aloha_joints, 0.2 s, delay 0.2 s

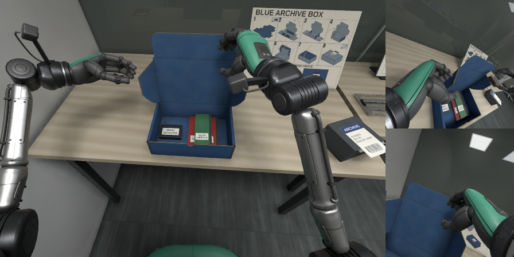R joints 17 11 -14 129 11 -50 21, 550 -78 1048, 64 40 -65, 71 2 71, 43, tips 16 17 124, 21 75 126, 4 75 125, -12 76 122, -27 79 109. L joints 29 23 6 92 82 -74 26, 562 181 994, -9 -94 -32, -99 7 7, 43, tips 15 -18 124, 21 -76 126, 4 -76 125, -12 -76 122, -27 -78 109. Torso joints 249. Base. Head 0 45. Camera 132 0 1295, 62 0 -79, 0 -100 0
[0.500, 0.399, 0.109, 1.610, 1.429, -1.297, 0.460, 0.45, 0.015, -0.018, 0.124, 0.021, -0.076, 0.126, 0.004, -0.076, 0.125, -0.012, -0.076, 0.122, -0.027, -0.078, 0.109, 0.291, 0.200, -0.243, 2.248, 0.189, -0.875, 0.371, 0.45, 0.016, 0.017, 0.124, 0.021, 0.075, 0.126, 0.004, 0.075, 0.125, -0.012, 0.076, 0.122, -0.027, 0.079, 0.109, 0.249, 0.000, 0.000, 0.000, 0.000, 0.784]

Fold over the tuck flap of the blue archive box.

[0.444, 0.370, 0.132, 1.633, 1.403, -1.247, 0.619, 0.45, 0.015, -0.018, 0.124, 0.021, -0.076, 0.126, 0.004, -0.076, 0.126, -0.012, -0.076, 0.122, -0.027, -0.078, 0.109, 0.291, 0.202, -0.242, 2.248, 0.192, -0.875, 0.370, 0.45, 0.016, 0.016, 0.124, 0.021, 0.076, 0.126, 0.004, 0.075, 0.125, -0.012, 0.075, 0.122, -0.027, 0.079, 0.109, 0.249, 0.000, 0.000, 0.000, 0.003, 0.783]
